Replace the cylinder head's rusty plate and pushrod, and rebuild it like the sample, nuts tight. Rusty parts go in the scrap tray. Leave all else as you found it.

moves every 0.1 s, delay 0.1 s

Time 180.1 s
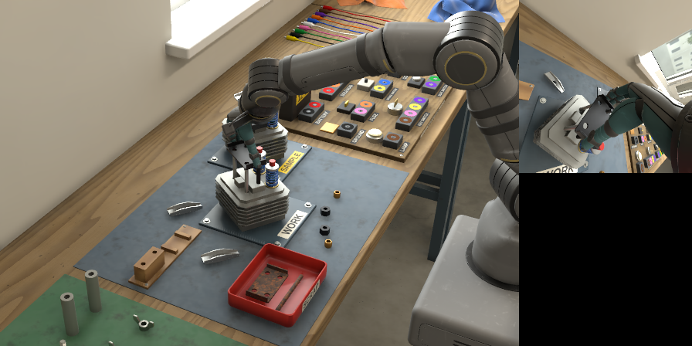C533 R497682550513599506454500589075t513494605i518581605m503582605e574608499

R500507501
R500506501
R501506501t502523503i499485501
R501506501
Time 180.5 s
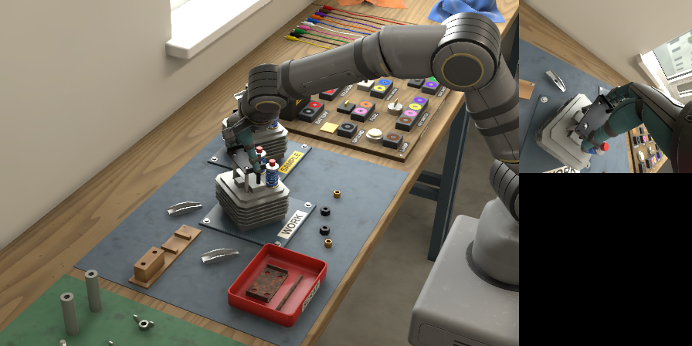C533 R497685550512599506455500589075t513494605i518581605m503582605e573609498

R501506501
R500507500
R500506500500499500500
R500506500
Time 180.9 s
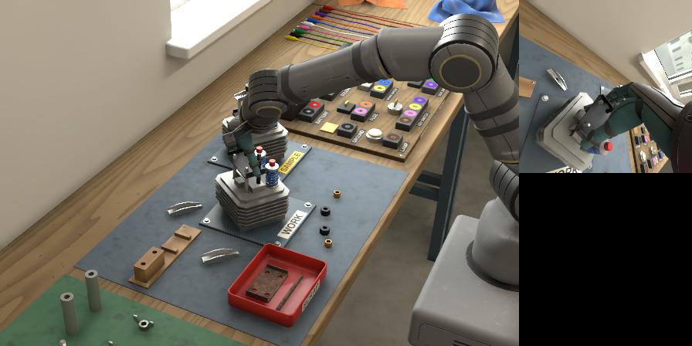C533 R497687550512599506454500589075t514494605i517582605m503582605e573609498

R500506501
R500507501t499523502
R500507501
R500506501
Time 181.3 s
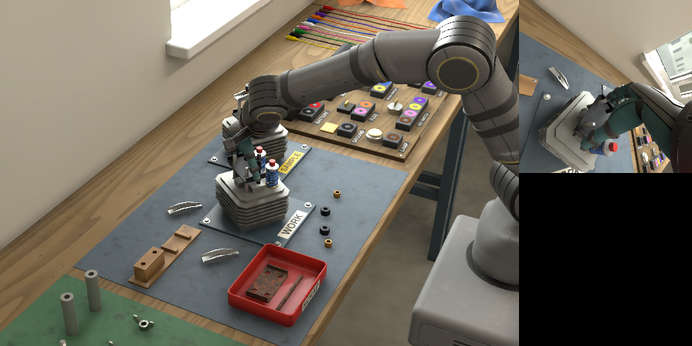C533 R497690550512599506454500589075t513494605i517582605m503582605e572610498

R500506501
R500506501
R500506501
R500506500
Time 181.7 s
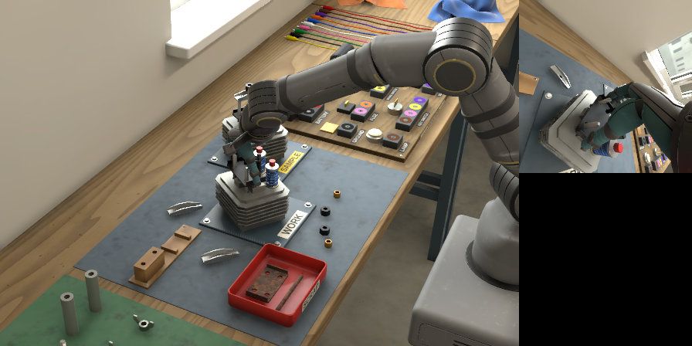C533 R497692550513599506454500589075t513494605i517581605m503582605e571611498

R501506500
R501506500
hold
R500502501
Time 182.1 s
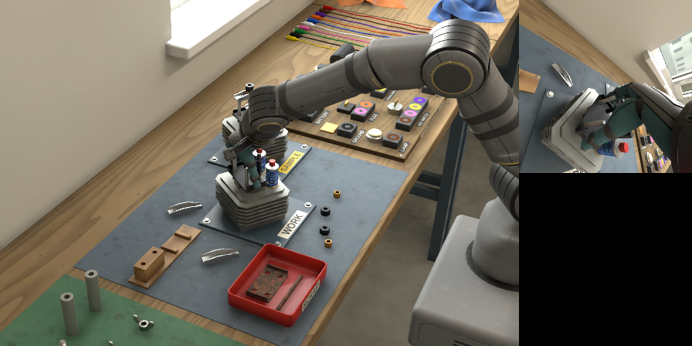C533 R497694550512599506454500589075t513494604i517581605m503582605e570611498

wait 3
R500500501t500511502i500492501m500496500
R500499501t501500500i500499500m500499500
R500498501t500499500i500501500m500501500
R500496500t500499500i500502500m500502500
R500492500t500499500i500502500m500503500
R500487500t500499499i500502500m500503500
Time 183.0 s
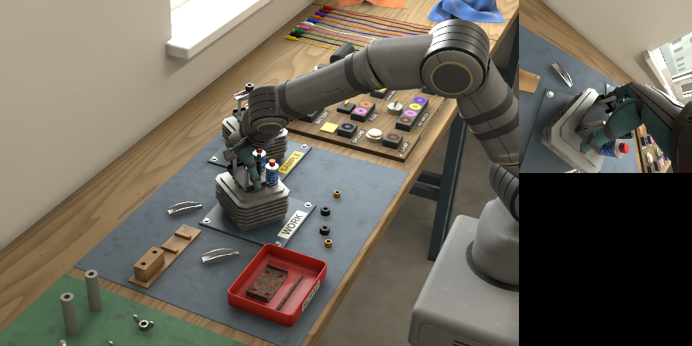C533 R497693550512599506454500589080t513491604i517584605m503584605e570611498

R500479501t500498499i500505499m500505500
R500472501
R501468501
R500467501
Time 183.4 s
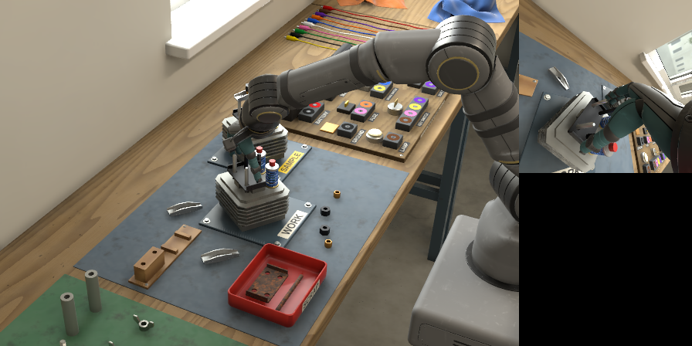C533 R497686550512599506454500589081t513490603i517589604m503589605e574609498

R500473501
R500479501
R500488501
hold
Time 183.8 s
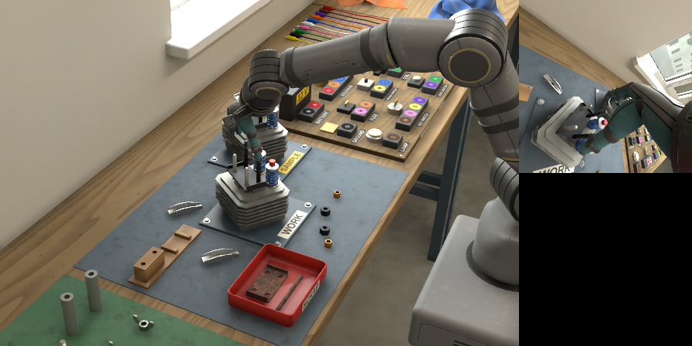C533 R497677550512599506454500589081t513489603i517589604m503589605e576607499

hold
hold
hold
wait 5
R495500501499500501500t500510502i500493501m500496500
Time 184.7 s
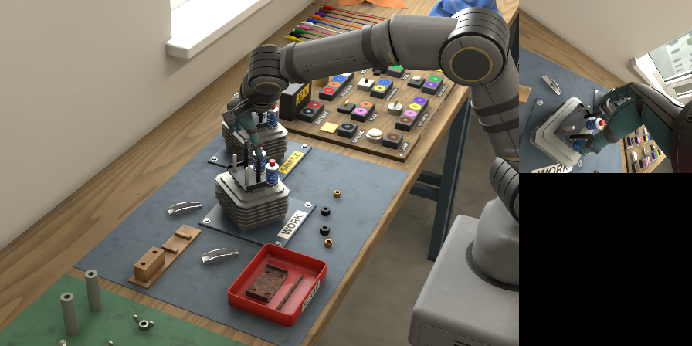C533 R497676550512599506454500589081t513489603i517589604m503589605e576607499

R490501501499501502500t500515502i500488501m500491500
R481507501499501502500t500516501i500486501m500488500
R475515502499501503500t500512500i500488500m500488500
R472522502498501503500t500511500i500489500m500488500
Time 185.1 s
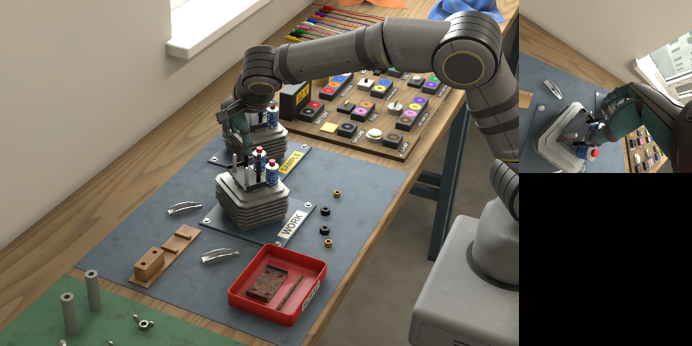C533 R491678550510599505455500589057t513506605i517574606m503577605e572610499

R472525503498502504500t500512500i500489500m500488500
R472525502498502504500t500507500i500490500m500488500
R473526502499501504500t500505500i500495500m500495500
R474527502499501504500t500503500i500496500m500495500
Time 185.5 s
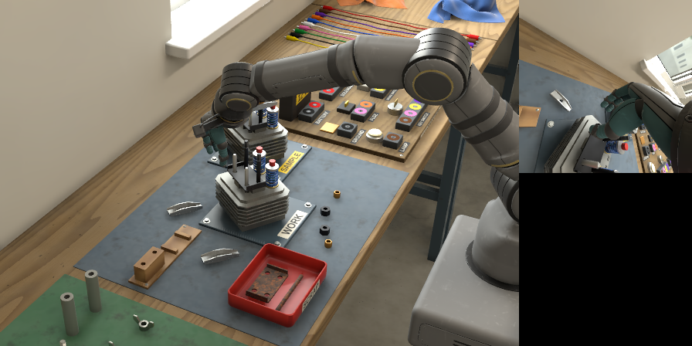C533 R481687551506600503456500590035t513515605i517562606m503564605e563617501

R476528502499501503500t500504499i500496499m500499499
R476529502498501503500t500501500i500499500m500498500
R477530502498501503500t500505499i500496499m500498499
R479532502498501503500t501512497i500492498m500495499
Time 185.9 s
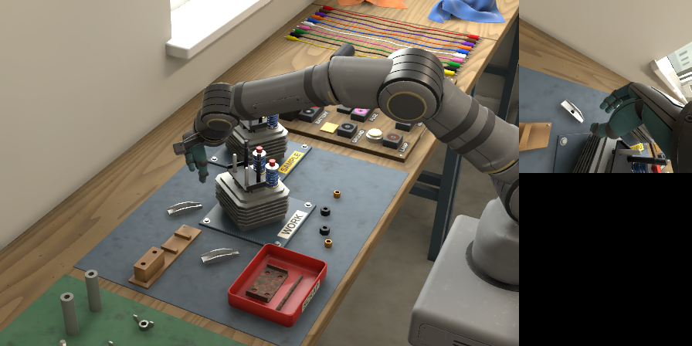C533 R473697552503600501458500591029t513519604i517560605m503562605e555626503

R482532502499501503500t500499500i501501500m500499500
R487528501
R492522501
R497513501
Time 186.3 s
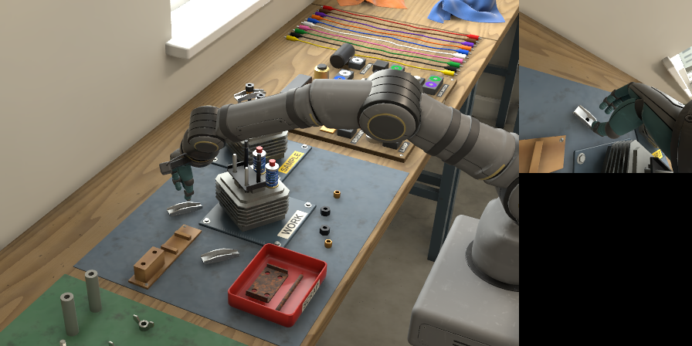C533 R467708552501600500458500591029t513519604i518560605m503560605e550635504

R499507501
hold
hold
hold
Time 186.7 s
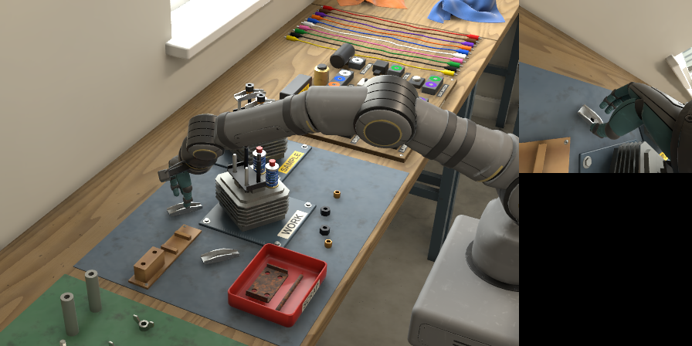C533 R467710552501600500458500591030t513518604i518560605m503561605e549636504

R500505500
R500511501
R500516501
R501516501
R501511501
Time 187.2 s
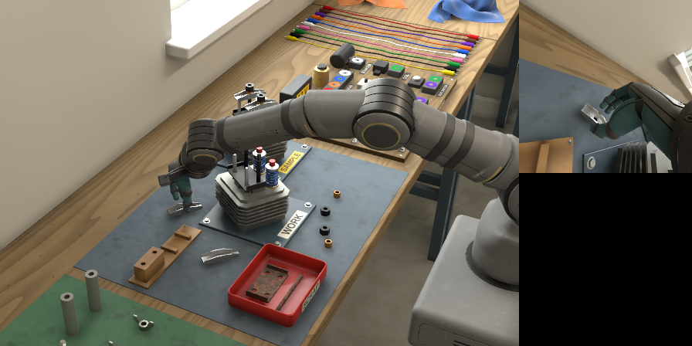C533 R467713552501600500458500591030t513518604i518560605m503561605e548638504

hold
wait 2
Rt500502500i500498500m500498500
Rt500504500i500496500m500496500
Rm500496500
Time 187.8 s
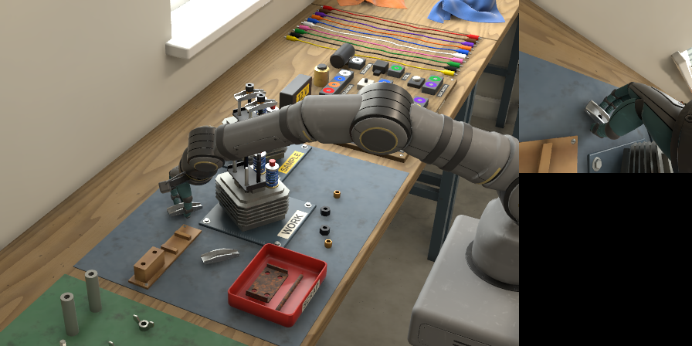C533 R467716552500600500458500591028t513519604i518560605m503560605e548639504

Rt500504500i500496500m500496500
Rt500503500i500496500m500496500
Rt500503500i500496500m500496500
Rt500503500i500496500m500495500
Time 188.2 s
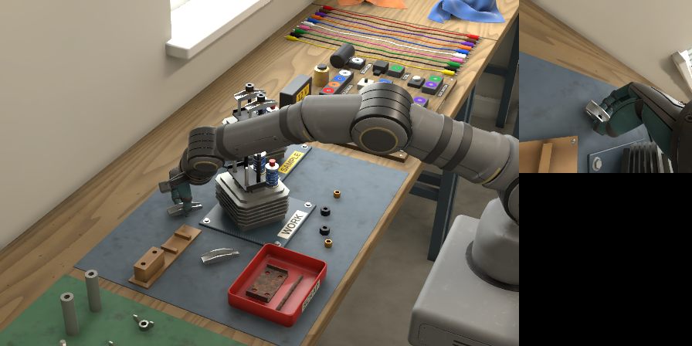C533 R467716552500600500458500591019t513523604i518555605m503555605e548639504

Rt500499500i500495500m500495500
Rt500503499i499498499m500500499
Rt501510497i499496498m501499499
Rt501517495i499493497m501498498
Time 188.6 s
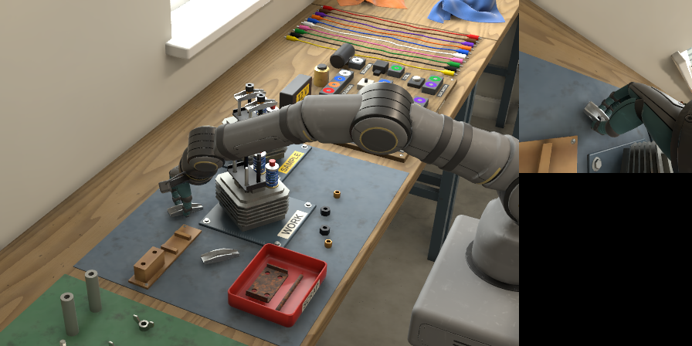C533 R467716552501600500458500591017t513522604i518552605m503552605e548639504

Rt501516495i500492497m500496498
R500498500i500491497m500495498
R500492500t501514496
R500483500
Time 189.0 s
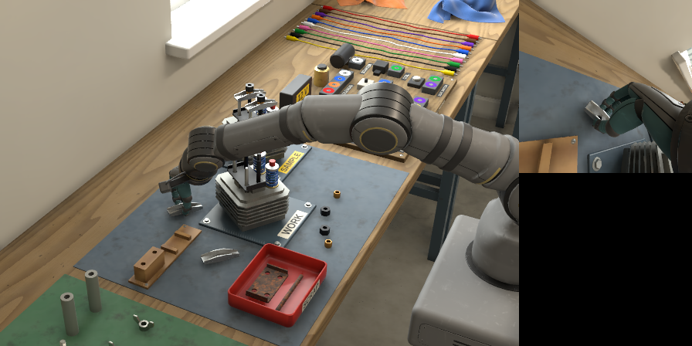C533 R467715552501600500458500591015t513525604i518552605m503553605e548638504

R502468501
R504455501
R508444502
R513440503
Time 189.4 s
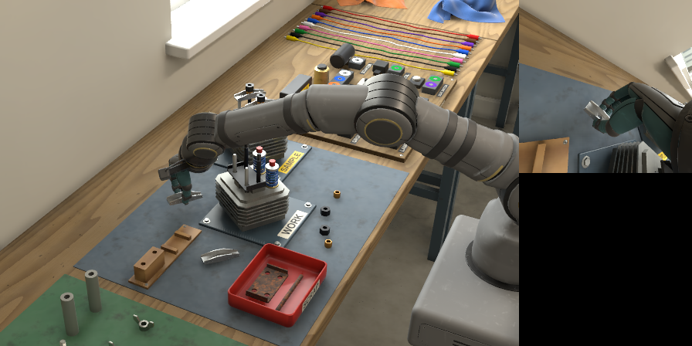C533 R467704552500600500458500591015t513525604i518552605m503553605e552631504

R520439504500499499500
R528442505
R537449506501499498500
R545457508501499498500
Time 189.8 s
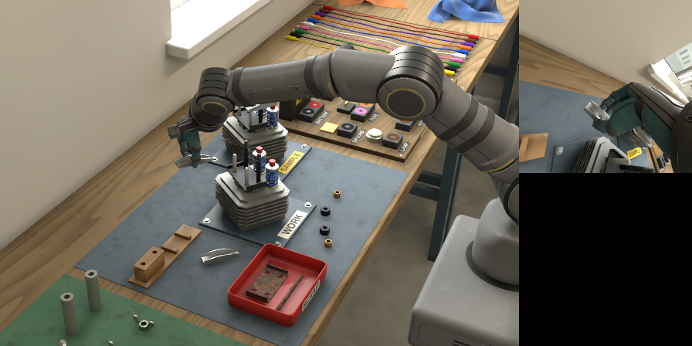C533 R475684553501600500458500591015t513525604i518552605m503553605e562618503

R550470509502499497500
R550483509501499497500
R540497507501499497500
R526506504
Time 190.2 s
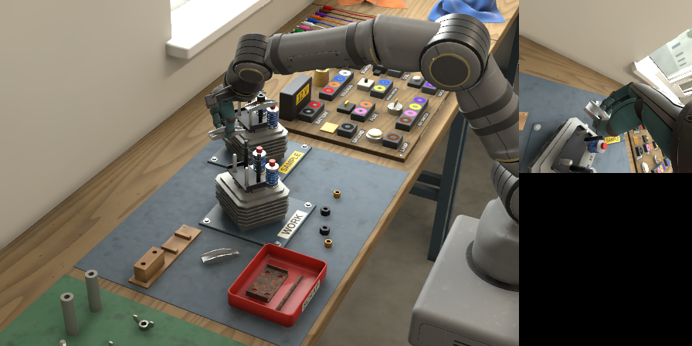C533 R492674556503600502456499590015t513525604i518552605m503553605e575608502

R513507502
R505505502
hold
hold
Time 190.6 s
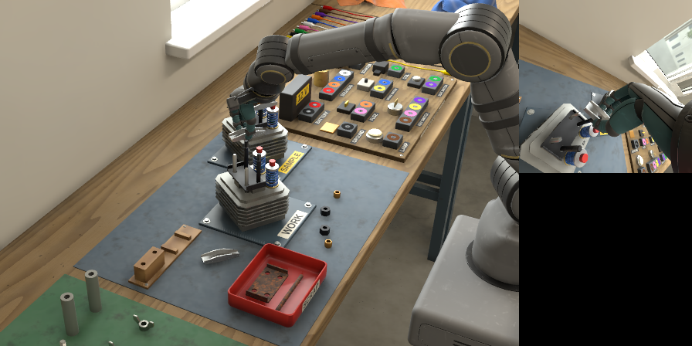C533 R497676556505600503456500590015t513525604i518552605m503553605e577607502

hold
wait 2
R500501501501499500500
R500502500501498501500
R500504500501497502500
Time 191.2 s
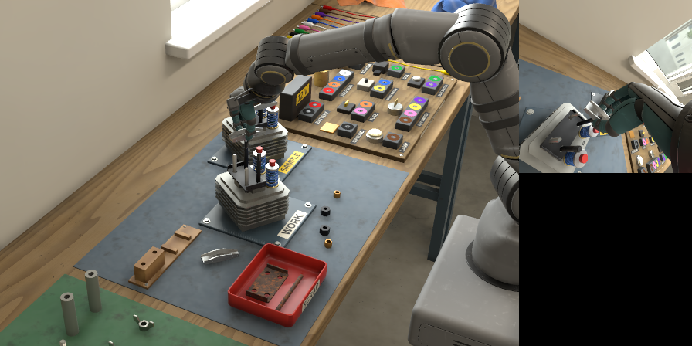C533 R496676556505600503455499589015t513525604i518552605m503553605e577607502

R501505500
R500505501
R500506501
R500506501
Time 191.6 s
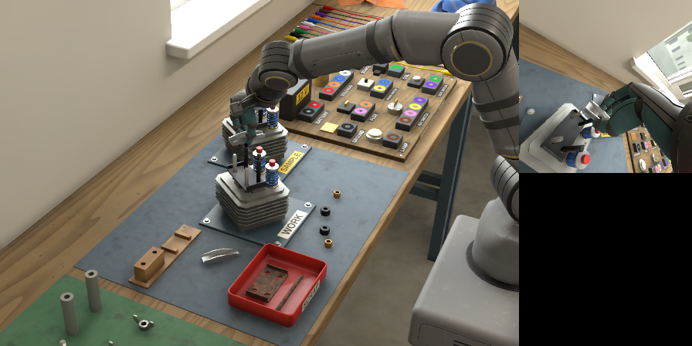C533 R496678556503600504453498588015t513525604i518552605m503553605e577606501

R500506501
R501505501
R500506501
R500506501
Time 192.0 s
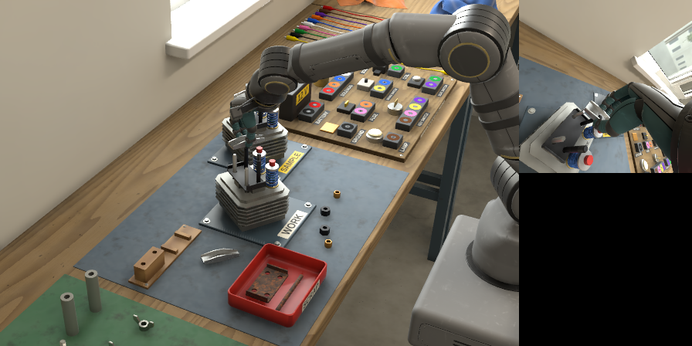C533 R497680556503600504453498588015t513525604i518552605m503553605e577607501

R500506500
R500505500
R500505500
R500506501
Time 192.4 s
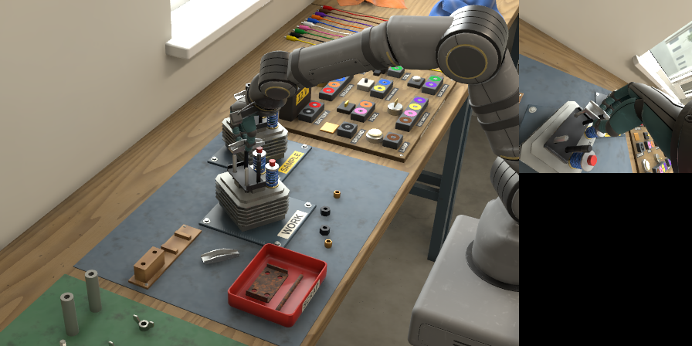C533 R496682556503600504453498588015t513525604i518552605m503553605e576607501

R501506501
R501505501
hold
hold
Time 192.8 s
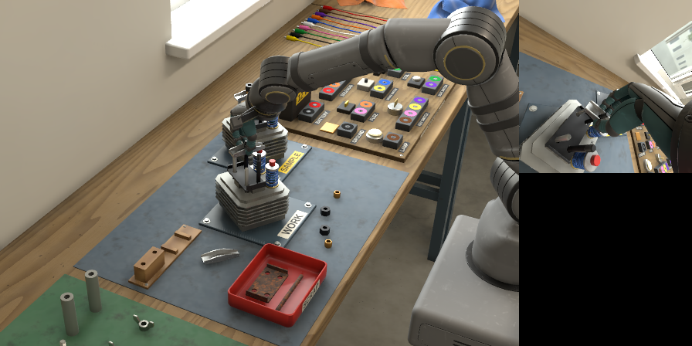C533 R497684556503600504453498588015t513525604i518552605m503553605e575608501

hold
Rt501511497i499493498m500496499
R500499501t500504499i500498499m500499499
R500498501t500499500i500501500m500501500
R500495501t500499500i500501500m500501500
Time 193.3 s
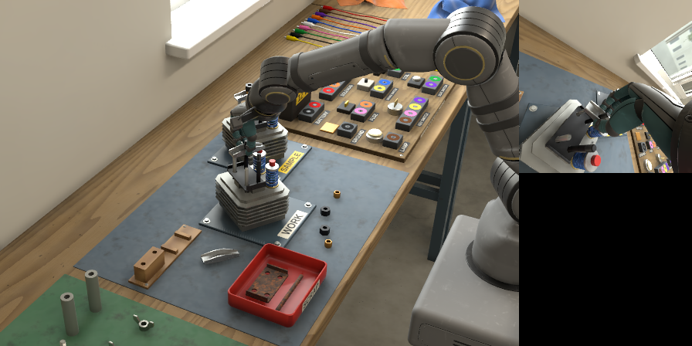C533 R497684556503600504453498588016t513525604i518553605m503553605e575608501

R500490500t500498500i500502500m500502500
R500483500t500498500i500502500m500503500
R499477496t500495500i500505500m500505500
R498475491t500496500i500505500m500505500
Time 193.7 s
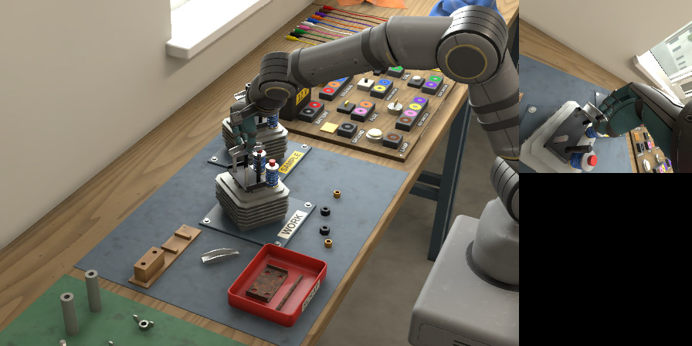C533 R496680556503600504453498588021t513522604i518555605m503556605e577607501

R494484477500501500500
R491497464499502501500
R487513453
R486524449498502501500
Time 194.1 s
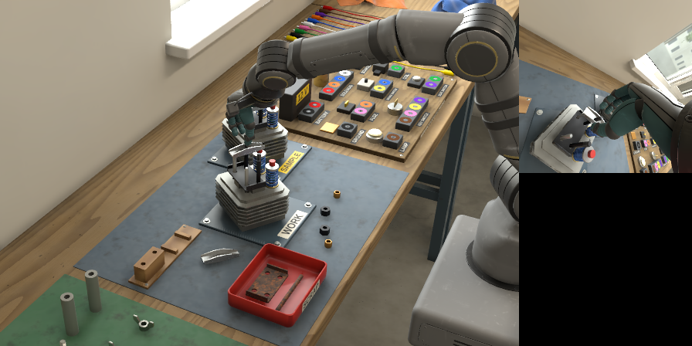C533 R494676548502600504455498589028t513519604i518560605m503560605e578606498

R487533449498502501500i500501500
R487538451498502501500
R488542455498502501500
R489546459498502501500
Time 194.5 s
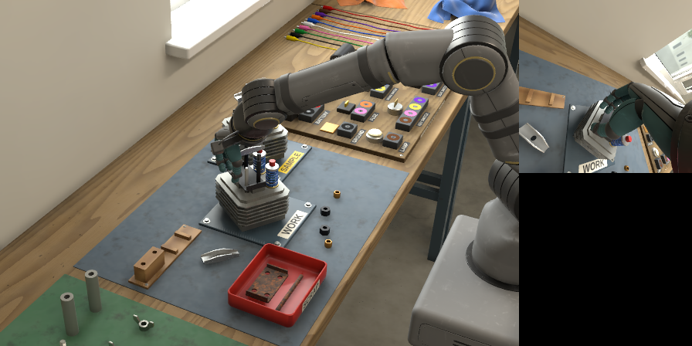C533 R489687530501600502457499590029t513519604i518561605m503560605e572610492

R492548467
R494548474499501501500t500499500
R496539485
R498528493
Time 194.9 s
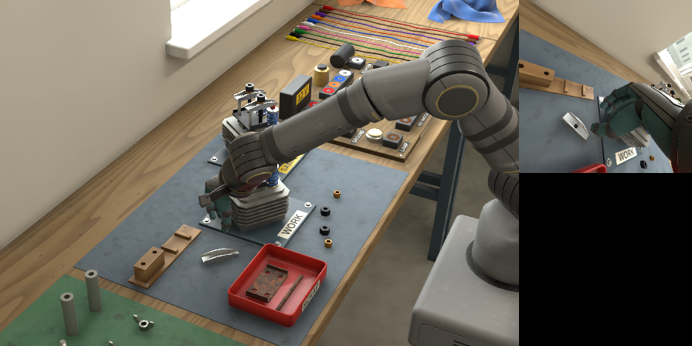C533 R486704518500600500458500591029t513518604i518561605m503560605e565617486

R499515498
R500507500
hold
hold
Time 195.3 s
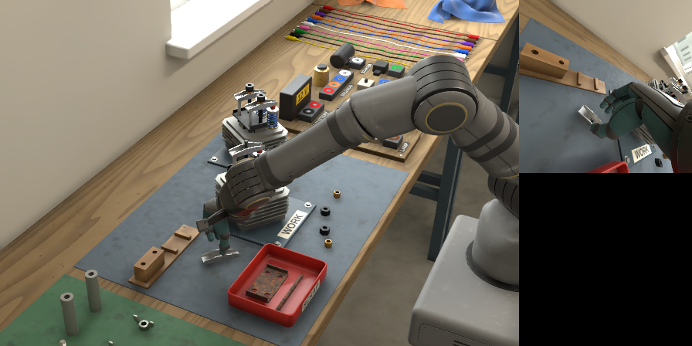C533 R485710517500600500459500591030t512518604i518561605m503560605e563619485

hold
hold
R501506501500503500500
R501511501500505500500
R501516501500505500500
